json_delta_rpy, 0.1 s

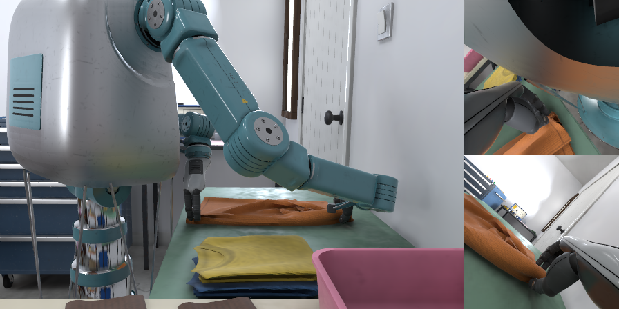R 431 -416 810, 41 40 -82, 61 55 58, 28, tips 15 25 125, 21 68 126, 4 68 126. L 159 -165 808, 15 14 -98, 66 73 20, 0, tips 13 -44 122, 21 -55 124, 5 -54 125. Base. Camera -451 -872 1097, 72 68 -15, 69 -73 1

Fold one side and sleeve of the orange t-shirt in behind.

{"right": {"grip": 0.31}}
